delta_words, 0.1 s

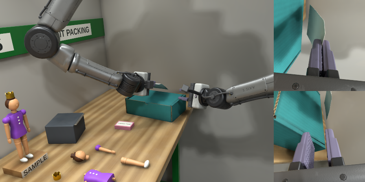R 172 334 926, -59 14 79, 20 -93 32, 22. L 39 298 997, 53 26 81, 14 -97 21, 0. Base. Camera 445, -2 31 95, 100 7 0

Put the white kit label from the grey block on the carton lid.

R right 0 tipaway 0 L left 1 tipaway 0 close 1 B500500500
